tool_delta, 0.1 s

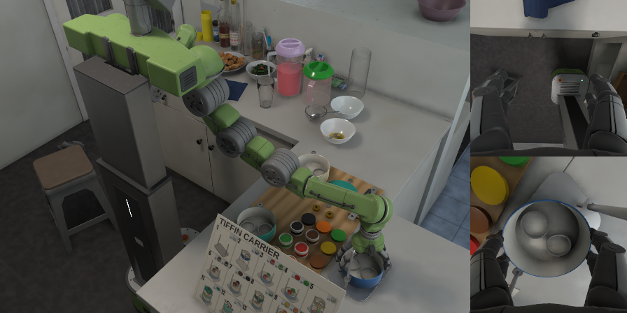R 349 1203 838, 0 100 -1, 100 0 2, 124, tips 19 -73 146, 18 67 147, -18 66 147, -18 -72 146. L -243 1101 1764, 0 100 0, 77 0 -64, 126, tips 18 74 147, 18 -74 147, -18 -74 147, -18 74 147. Base. Camera 1253, -3 66 75, 100 5 0

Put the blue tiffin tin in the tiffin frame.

R513496500500500493485t500521505i500456502m500453501r500553503 L500499500500500500500 B500500500
